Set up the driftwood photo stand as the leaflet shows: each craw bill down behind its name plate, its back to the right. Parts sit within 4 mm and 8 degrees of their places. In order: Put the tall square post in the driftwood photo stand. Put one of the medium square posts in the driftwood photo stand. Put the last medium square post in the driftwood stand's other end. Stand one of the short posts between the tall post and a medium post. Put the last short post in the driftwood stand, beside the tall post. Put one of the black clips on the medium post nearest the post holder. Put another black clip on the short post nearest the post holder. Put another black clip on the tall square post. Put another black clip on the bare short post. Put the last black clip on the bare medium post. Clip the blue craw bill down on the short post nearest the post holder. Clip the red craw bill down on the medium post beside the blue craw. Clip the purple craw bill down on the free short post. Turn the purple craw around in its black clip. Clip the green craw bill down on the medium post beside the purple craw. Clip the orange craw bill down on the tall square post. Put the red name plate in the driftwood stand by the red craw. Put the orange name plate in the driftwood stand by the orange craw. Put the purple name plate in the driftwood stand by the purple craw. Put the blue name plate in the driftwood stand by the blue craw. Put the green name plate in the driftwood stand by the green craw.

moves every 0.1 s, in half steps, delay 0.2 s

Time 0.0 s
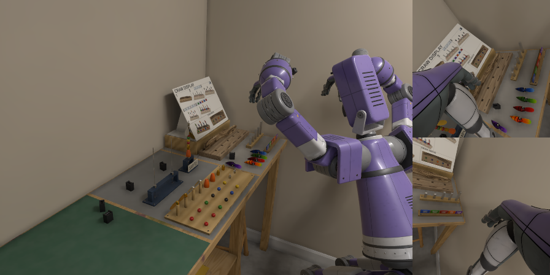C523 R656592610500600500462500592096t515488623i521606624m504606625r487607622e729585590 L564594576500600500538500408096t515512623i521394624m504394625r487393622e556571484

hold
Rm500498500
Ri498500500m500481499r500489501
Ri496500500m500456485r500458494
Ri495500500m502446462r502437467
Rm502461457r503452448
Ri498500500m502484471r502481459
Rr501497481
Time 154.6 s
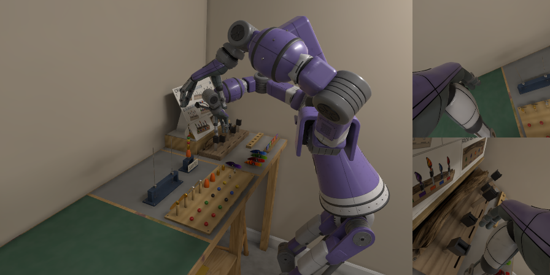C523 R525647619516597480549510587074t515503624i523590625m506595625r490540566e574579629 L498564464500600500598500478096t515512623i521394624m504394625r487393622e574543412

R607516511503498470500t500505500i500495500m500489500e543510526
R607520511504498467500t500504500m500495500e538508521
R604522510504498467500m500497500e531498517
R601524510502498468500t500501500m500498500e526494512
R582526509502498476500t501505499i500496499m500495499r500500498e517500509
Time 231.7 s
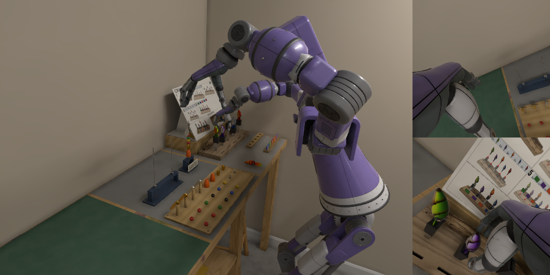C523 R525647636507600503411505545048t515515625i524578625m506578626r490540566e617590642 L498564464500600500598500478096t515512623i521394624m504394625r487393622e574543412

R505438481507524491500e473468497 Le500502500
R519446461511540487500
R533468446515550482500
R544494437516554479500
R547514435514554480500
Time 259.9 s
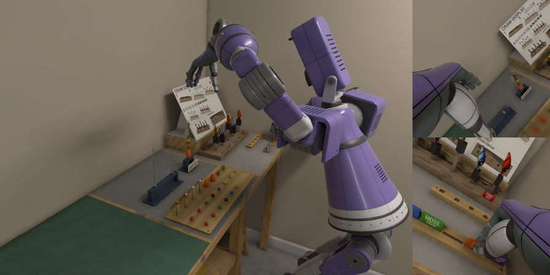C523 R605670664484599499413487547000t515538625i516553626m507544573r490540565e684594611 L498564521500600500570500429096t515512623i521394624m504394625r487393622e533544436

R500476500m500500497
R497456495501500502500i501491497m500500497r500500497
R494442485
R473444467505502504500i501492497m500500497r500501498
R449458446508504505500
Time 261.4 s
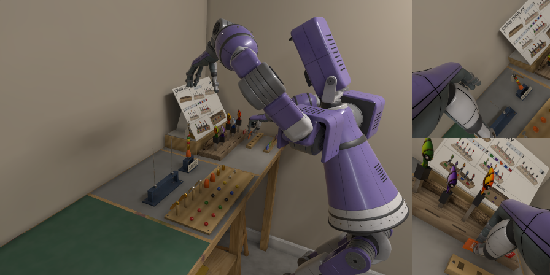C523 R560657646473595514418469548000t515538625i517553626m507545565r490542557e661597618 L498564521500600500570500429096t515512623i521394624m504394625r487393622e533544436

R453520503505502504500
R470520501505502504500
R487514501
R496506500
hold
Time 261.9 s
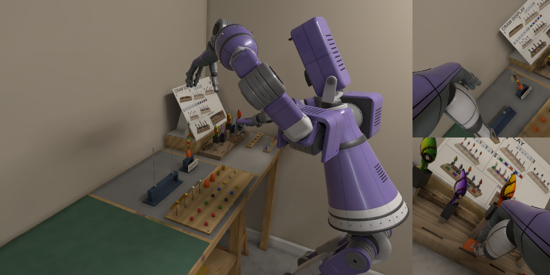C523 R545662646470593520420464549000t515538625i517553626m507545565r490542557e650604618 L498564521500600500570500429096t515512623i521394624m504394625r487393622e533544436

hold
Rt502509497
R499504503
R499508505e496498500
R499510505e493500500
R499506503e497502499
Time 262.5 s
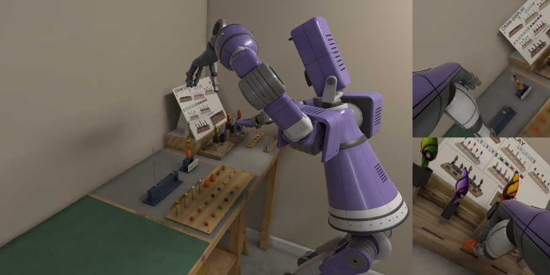C523 R545663646470593520421464549000t515539624i517553626m507545565r490542557e650604618 L498564521500600500570500429096t515512623i521394624m504394625r487393622e533544436

R500504500e502502499
R503504498e500504500
R502502496e500502500
R502502496e504500500
hold
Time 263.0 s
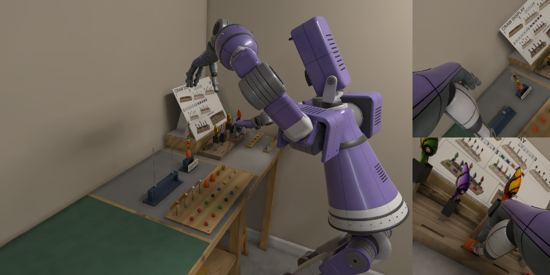C523 R545665647470593520421464549000t515539624i517553626m507545565r490542557e650604618 L498564521500600500570500429096t515512623i521394624m504394625r487393622e533544436

R501502497498500501500
R497504499497498502500
R497504502493498504500
R497504507492498507500
R496506509493496511500
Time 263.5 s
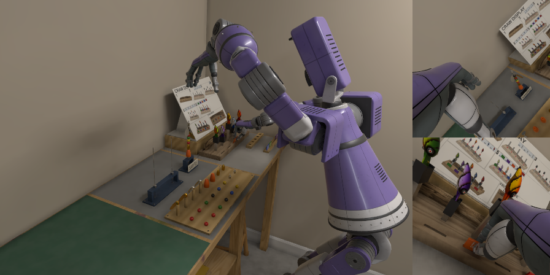C523 R545665646469593518421464549000t515539624i517553626m507545565r490542557e650605618 L498564521500600500570500429096t515512623i521394624m504394625r487393622e533544436

R498508508493496511500
R500508507494498510500
R500504504499498510500
R499504503502500508500
R498500501503500505500
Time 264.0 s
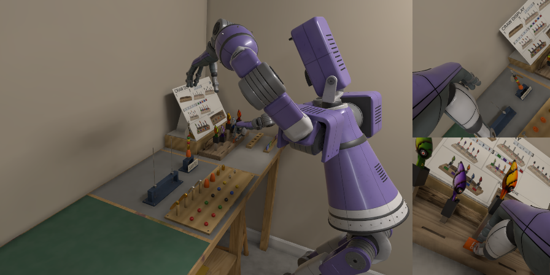C523 R544667648461591512422461549000t515539624i517553626m507545565r490542557e651607617 L498564521500600500570500429096t515512623i521394624m504394625r487393622e533544436

R498498501
hold
hold
Rt502508498i501493498
Rt501503499i500497499
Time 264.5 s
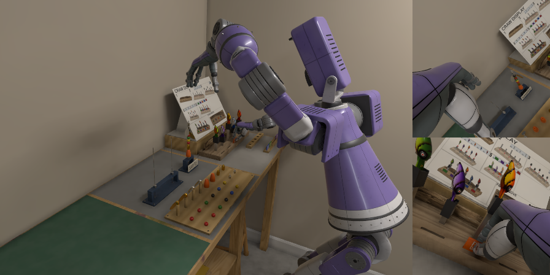C523 R544667648458590513424457548000t515538624i517553626m507545565r490542557e653610617 L498564521500600500570500429096t515512623i521394624m504394625r487393622e533544436

Rt500499500i500500499
Rt500499500i500501500
Rt500498500i500502500
Rt500498500i500502500
Rt500496500i499504500
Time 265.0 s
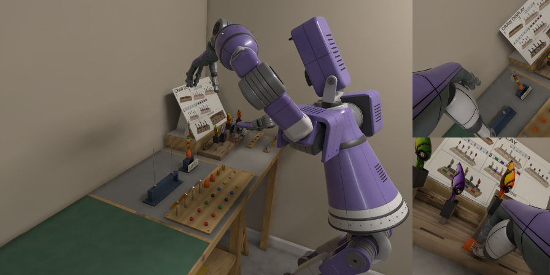C523 R544667648458590513424457548000t515536625i516555626m507545565r490542557e652610617 L498564521500600500570500429096t515512623i521394624m504394625r487393622e533544436

Rt500496500i499505500m500500502r500499504
Rt500499500m500497505r500499505
Rm500498505r500499506
Rm500500503r500499505
R503486498m500500502
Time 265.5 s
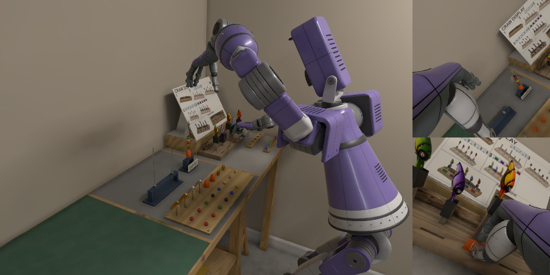C523 R544667648458590513424457548004t515532625i516560626m507543569r490541561e652610617 L498564521500600500570500429096t515512623i521394624m504394625r487393622e533544436

R511470498501500497500m500500502
R531460505503500493500m500500502
R554464517505500488500m499500502
R577472528505500485500m499500502
R594480537506500483500m500501502e561440496
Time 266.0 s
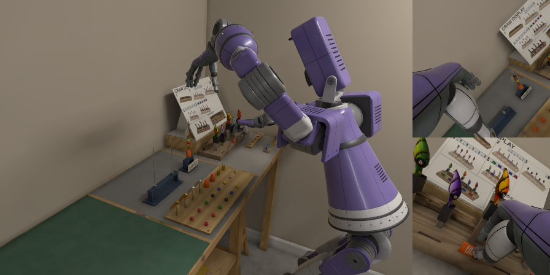C523 R547662648460590514423458548003t515533625i515560626m507543572r490540566e655606618 L498564521500600500570500429096t515512623i521394624m504394625r487393622e533544436

R602490539507500480500e560444492
R602496542507500480500e552454490
R602502542507498480500e548460488
R600504543508500482500e549474485
R600508543508500482500e556498481
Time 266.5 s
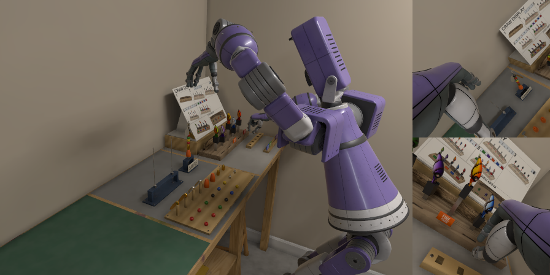C523 R571657658474595520417468546004t515533625i515560626m506544574r490540566e670592616 L498564521500600500570500429096t515512623i521394624m504394625r487393622e533544436

R602516542507500480500e553512480
R600522543507498480500e547516481
R594526542508500479500e536514483
R576536534508500482500e522514489
R551538523506500487500
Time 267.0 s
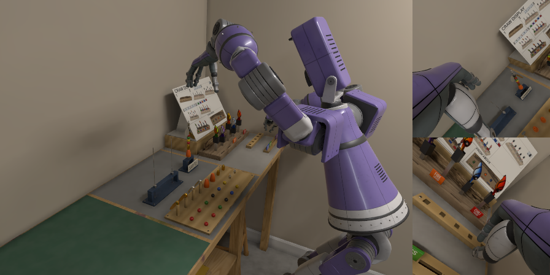C523 R598660669490596525413479544004t515533625i515560626m507544574r490540566e683591612 L498564521500600500570500429096t515512623i521394624m504394625r487393622e533544436

R530542512502500492500
R510532506
R500520500
hold
hold
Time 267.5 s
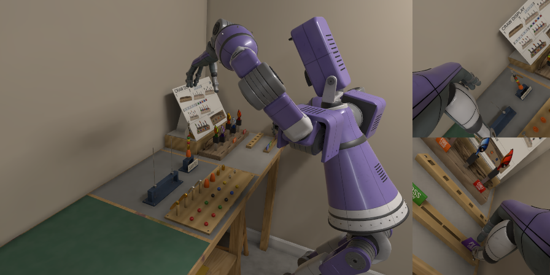C523 R610670674499596529411486543004t515533625i515560626m507544574r490540566e686594610 L498564521500600500570500429096t515512623i521394624m504394625r487393622e533544436

hold
R500496500500498500500t500503500i500497500
R501494502t500506500i501493500
Rt500506500i501493500
Rt500506500i501493499
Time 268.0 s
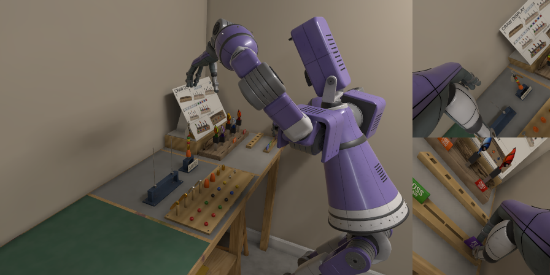C523 R610670674499596529411486543002t515535625i516559626m507544574r490540566e685594611 L498564521500600500570500429096t515512623i521394624m504394625r487393622e533544436

Rt500503500
Rt501506498i501493498m500500499
Rt501508497i502491497m500500497r500500497
R500498500
R500486500t501510497i502490497m500500497r500500497
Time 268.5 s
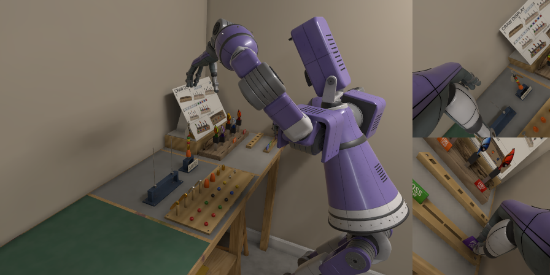C523 R610670674499596529411486543000t515539625i516553626m507544573r490540565e686594611 L498564521500600500570500429096t515512623i521394624m504394625r487393622e533544436

R497470499i501490497m500500497r500500497
R492450495502500499500m500500497
R481440488503500501500m500500497r500500497
R455446471504502502500
R430458456505502504500i501491497m500500497r500501498
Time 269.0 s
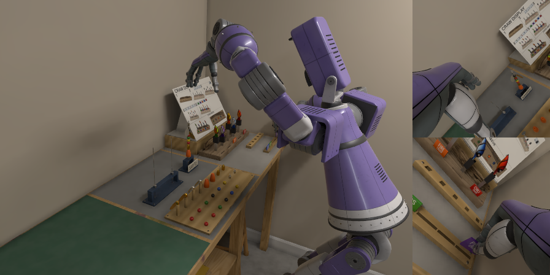C523 R609662674499595530411486543000t515538625i517552626m507544569r490540560e687593610 L498564521500600500570500429096t515512623i521394624m504394625r487393622e533544436

R412470445508502505500
R408480443508504505500e460494519
R406486440506504506500m500501499r500501499e446496523
R407490441506502506500e443500522
R407496441506502506500e430506523
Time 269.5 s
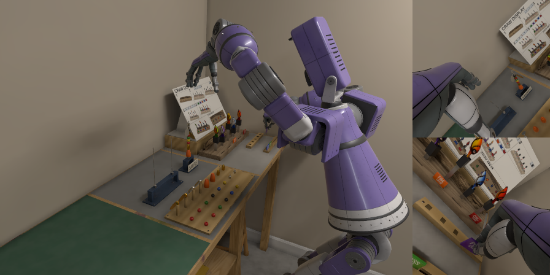C523 R590653662497594535412480544000t515538625i516552626m507544565r490541558e683592612 L498564521500600500570500429096t515512623i521394624m504394625r487393622e533544436

R406500440508502505500e424508522
R407500441509502507500e415510518
R407504441506502506500e413512514
R408508443506504506500e410516509
R410512442508504505500e404520503
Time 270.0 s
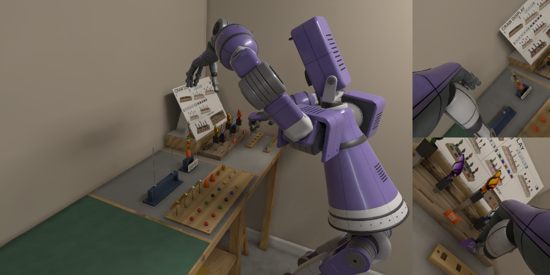C523 R565653646493591541414473544000t515538625i516552626m507545565r490542557e664593618 L498564521500600500570500429096t515512623i521394624m504394625r487393622e533543436

R409516440509502507500e400522496
R414522446508502505500t502511497i501493498
R431526458505502504500
R448528468505502504500
R470528481
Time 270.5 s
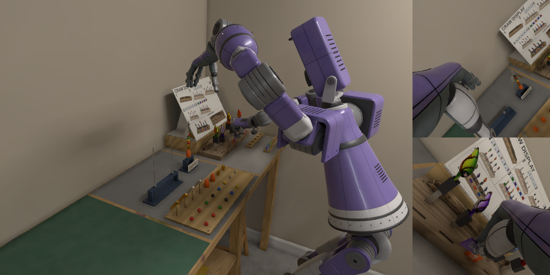C523 R540657631490588547417467545000t515538625i516553626m507545565r490542557e635600617 L498564521500600500570500429096t515512623i521394624m504394625r487393622e533544436

R484524489
R495514496501500502500
hold
R500500500
hold
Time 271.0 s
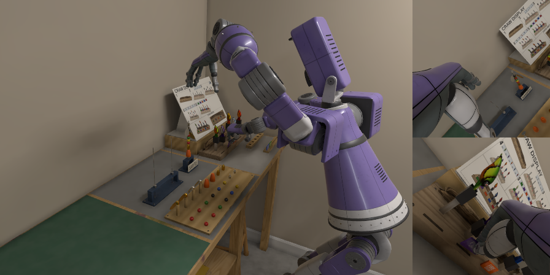C523 R536662628489587548418464545000t515539625i516553626m507545565r490542557e630604615 L498564521500600500570500429096t515512623i521394624m504394625r487393622e533544436

hold
R499504503500502500500
R498508504499504503500
R498510504
R499508503
R501506502
R502504499
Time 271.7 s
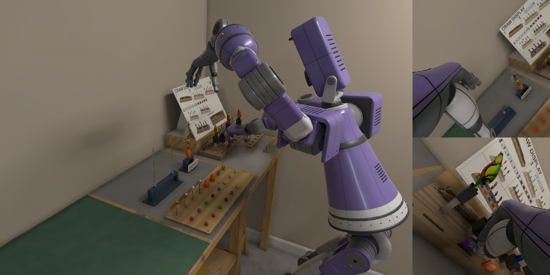C523 R535664629488587548419463546000t515539625i516553626m507545565r490542557e630605615 L498564521500600500570500429096t515512623i521394624m504394625r487393622e533544436

Re497494499
R502502496
hold
R502504496498500501500
R500502500496500500500
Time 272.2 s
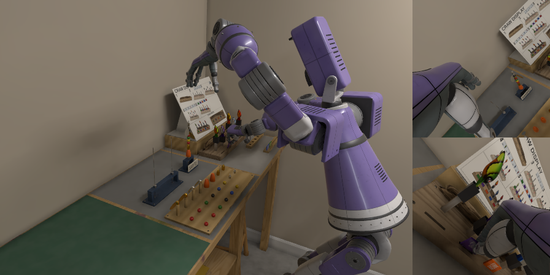C523 R535664629488587548419463546000t515539625i516553626m507545565r490542557e629605615 L498564521500600500570500429096t515512623i521394624m504394625r487393622e533543436

R497502502494500501500
R494502506493498504500
R495506508492496510500
R498508508494496513500
R501508506497498514500
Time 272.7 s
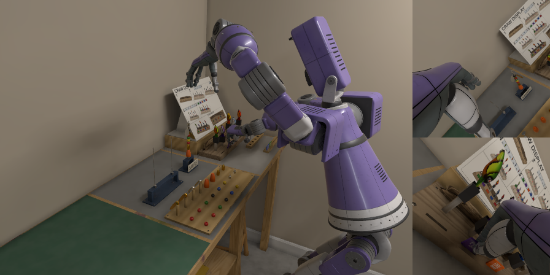C523 R535665629486589544420464547000t515539625i516553626m507545565r490542557e631606615 L498564521500600500570500429096t515512623i521394624m504394625r487393622e533543436

R502506503498498513500
R499502503502498511500
R498502501502498508500
R498500501503500505500
R498500501499500498500
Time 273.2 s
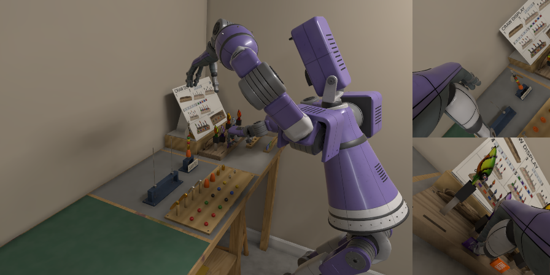C523 R535666630476588542423457547000t514539625i516553626m507545565r490542557e634609615 L498564521500600500570500429096t515512623i521394624m504394625r487393622e533543436

R498500501497500495500
hold
hold
hold
hold
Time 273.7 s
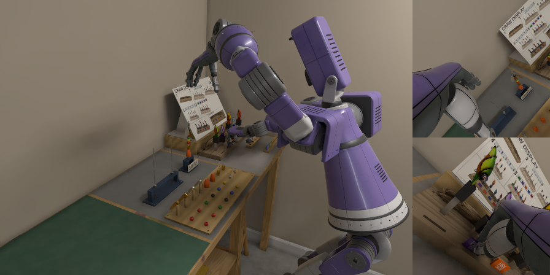C523 R535667630477588541422458547000t514538625i516553626m507545565r490542557e634609615 L498564521500600500570500429096t515512623i521394624m504394625r487393622e533543436

Rt502508497i501494498
R498502501t500502499i500498499
R498502501499500498500t500499500i500501500
hold
R500502500500500500500t500499500i499504501
Rt500499500i499505501
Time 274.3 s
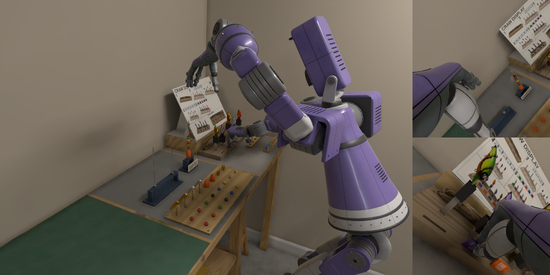C523 R534666630477588541422458547000t514536625i516552626m507545565r490542557e634608615 L498564521500600500570500429096t515512623i521394624m504394625r487393622e533543436

Rt501496500i499509500m500500502r500499502
Rt501496499m500499505r500499505
Rt501499499i500504499m500499507r500499506
Rt501501499m500499504r500499505
R500496500t500502500i500499500m500499503r500499504
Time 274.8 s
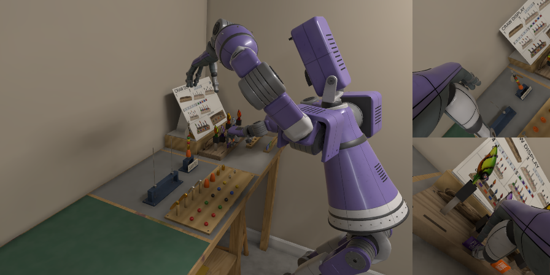C523 R534667630477588541422458547005t515532625i516560626m507544570r490541562e634609615 L498564521500600500570500429096t515512623i521394624m504394625r487393622e533543436

R503486498m500500502
R505480497t500501500m500500502
R503486498
Rm500500501
hold
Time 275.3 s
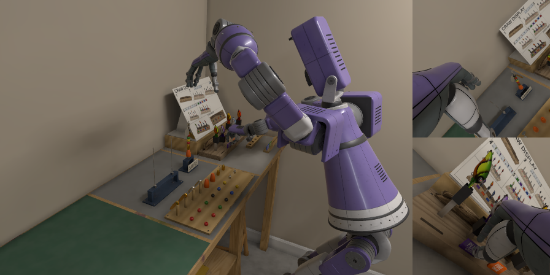C523 R535664629477588541422458547002t515534625i516559626m507543573r490540566e635607616 L498564521500600500570500429096t515512623i521394624m504394625r487393622e533543436

R500500500
R504498500t500499500i500501500
R515488498494498501500
R530478496488498503500
R549468496481496504500
R565462496475494505500
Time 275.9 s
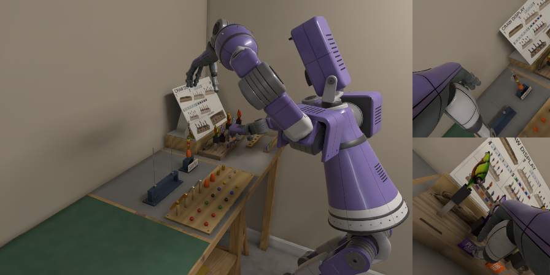C523 R536663629477589540422459547003t515534624i516560626m507543574r490540566e637607616 L498564521500600500570500429096t515512623i521394624m504394625r487393622e533543436

R581456496468492505500e606458507
R594454498465492507500e617452498
R599458499463492508500
R603464501462490506500
R606474507462490506500
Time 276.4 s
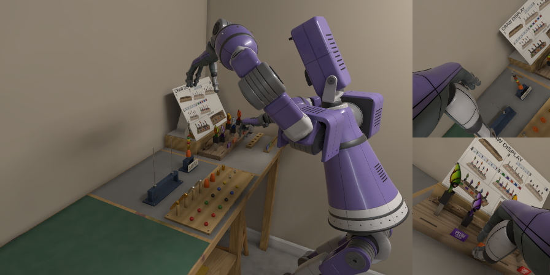C523 R556652627470594514421467552003t515533624i516560626m507543574r490540566e666596617 L498564521500600500570500429096t515512623i521394624m504394625r487393622e533544436

R603486513462490506500
R588508520466492506500
R571526525472494507500
R557542529474494506500
R542558531473494505500
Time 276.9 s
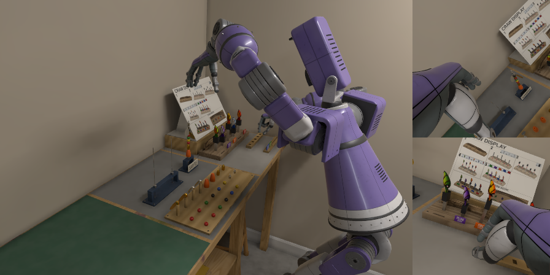C523 R581649628464592482419479554003t515533624i516560626m507543574r490540566e690593608 L498564521500600500570500429096t515512623i521394624m504394625r487393622e533543436

R527570530473492505500e487534505
R515572521475494505500e477548509
R507566512480496505500e477542509
R502548503
R501536502496498500500
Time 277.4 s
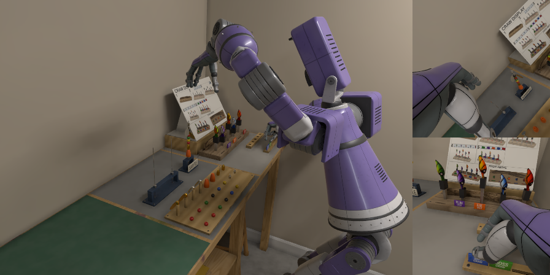C523 R589663634462584461417487554003t515533624i516560626m507543574r490540566e689600608 L498564521500600500570500429096t515512623i521394624m504394625r487393622e533543436

R500516500
R500508500500500500500
hold
hold
Rt500503500i500497500
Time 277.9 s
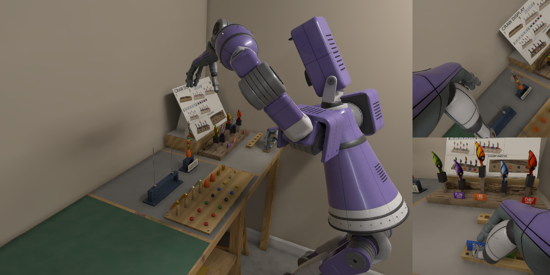C523 R590671635461581456416489553003t515533624i516560626m507543574r490540566e686604609 L498564521500600500570500429096t515512623i521394624m504394625r487393622e533544436

Rt500505500i500494500
Rt500505500i501494500
Rt500505500i501493499
R500498500t500505500
R500486500t500504498
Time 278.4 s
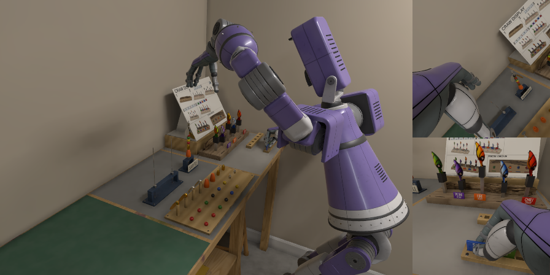C523 R590671635461581457416489553000t515538625i516555626m507543574r490540566e686604609 L498564521500600500570500429096t515512623i521394624m504394625r487393622e533544436

R500470500t501508497i502492497m500500497r500501498
R492454507501500502500t501507497r500500497
R480446517504502502500t501508497i501491497m500500497r500500497
R455454538509504507500m500500497r500500497
R432470557512504509500t501508498m500500497r500500497
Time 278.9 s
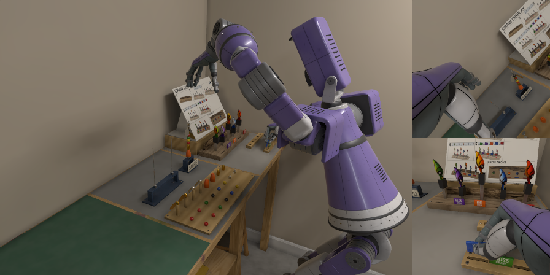C523 R588664636461581457416488553000t515539624i517553626m507543571r490540563e687602609 L498564521500600500570500429096t515512623i521394624m504394625r487393622e533544436

R418484570513504511500e424516529
R415494572513506511500m500500497r500501497
R418500570513506511500
R422508568512506509500
R431512560511506507500m500501498r500501499
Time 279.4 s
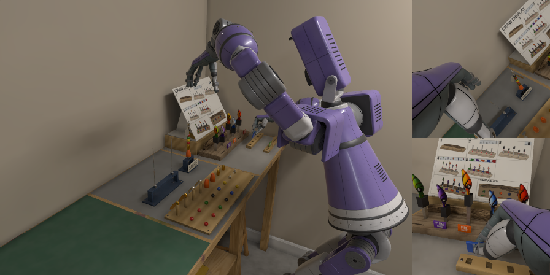C523 R568658654452582468420474555000t515539625i516553626m507543566r490541558e668606615 L498564521500600500570500429096t515512623i521394624m504394625r487393622e533543436

R444518547510506506500
R465522530508504505500
R481522518507504503500
R492516510504502502500
hold
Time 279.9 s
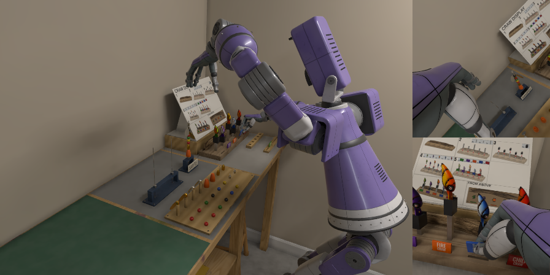C523 R555661664447581475423467555000t515539625i516553626m507544565r490542558e653613616 L498564521500600500570500429096t515512623i521394624m504394625r487393622e533543436

hold
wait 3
R502502499
hold
hold
hold
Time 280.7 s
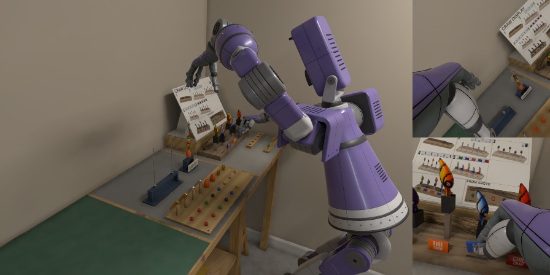C523 R555663665446581477424466555000t515539625i516553626m507544565r490542558e651615615 L498564521500600500570500429096t515512623i521394624m504394625r487393622e533543436

R500502500499500498500
R499504503497498495500
R499506503496496493500
R498506501
R500506500
R502504499
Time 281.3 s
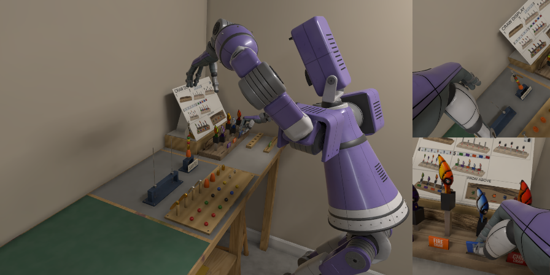C523 R555664665449582474422469555000t515539625i516553626m507544565r490542558e649614616 L498564521500600500570500429096t515512623i521394624m504394625r487393622e533543436

R503502498
R502502496t502509497i501493497
R502502496
R501502497
R497502499497498499500
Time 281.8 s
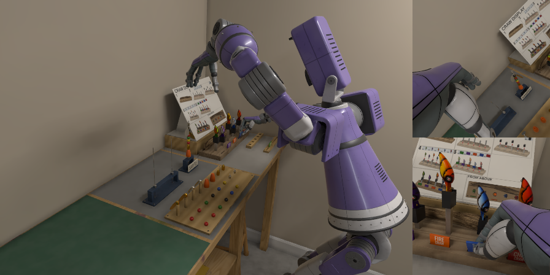C523 R555665665449582474422469555000t515539624i516553626m507544565r490542558e649615615 L498564521500600500570500429096t515512623i521394624m504394625r487393622e533543436

R495504503494498501500e482514497
R494504506493498504500e475520494
R497508507492498510500e472526491
R497506507494496513500e467524487
R499512505497496514500
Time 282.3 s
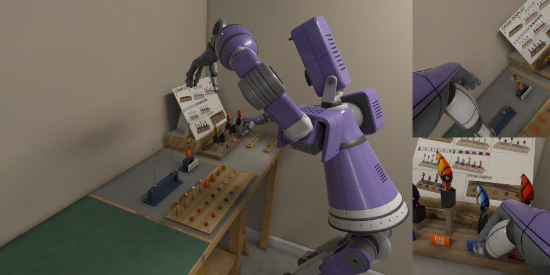C523 R554665665448580470422470555000t515539624i516554626m507544565r490542558e647617615 L498564521500600500570500429096t515512623i521394624m504394625r487393622e533544436

R500500500501502497500
hold
hold
hold
hold
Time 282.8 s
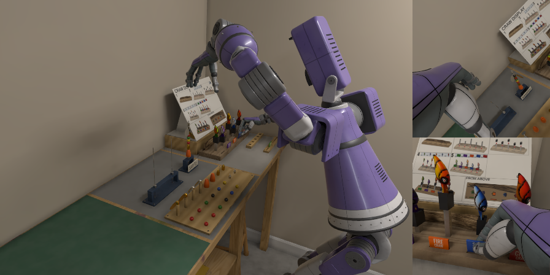C523 R554666666446578469423469555000t516540624i516554626m507544565r490542558e644620614 L498564521500600500570500429096t515512623i521394624m504394625r487393622e533543436

hold
R501492497504502500500
R501486497509504499500
R502484496511504498500
R502484496511504498500
